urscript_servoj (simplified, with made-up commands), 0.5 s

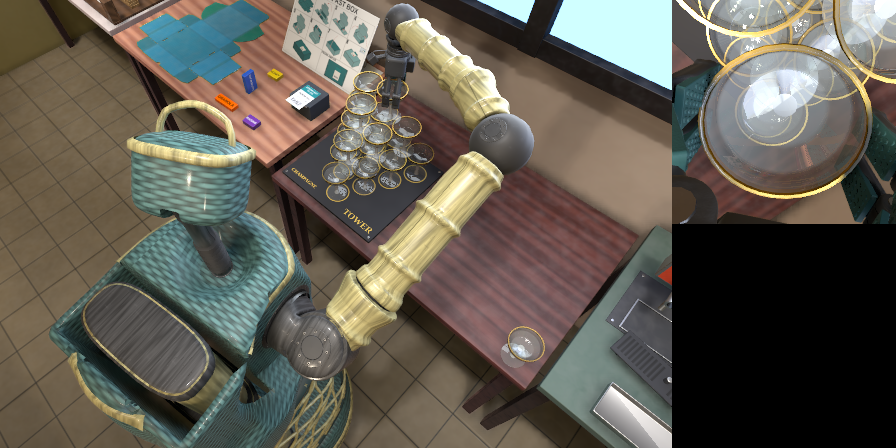R joints 120 16 67 81 122 82 -54, 804 53 367, 0 1 -100, 94 35 0, 90. Torso joints 568. Base. Camera -116 -419 1279, 42 33 -85, 57 -82 -3
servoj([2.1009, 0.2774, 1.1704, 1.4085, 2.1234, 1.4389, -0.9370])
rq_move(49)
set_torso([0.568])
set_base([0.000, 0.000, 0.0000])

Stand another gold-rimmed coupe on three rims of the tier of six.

servoj([2.0895, 0.2781, 1.1649, 1.4179, 2.1138, 1.4241, -0.9317])
rq_move(72)
set_base([0.000, 0.000, 0.0001])
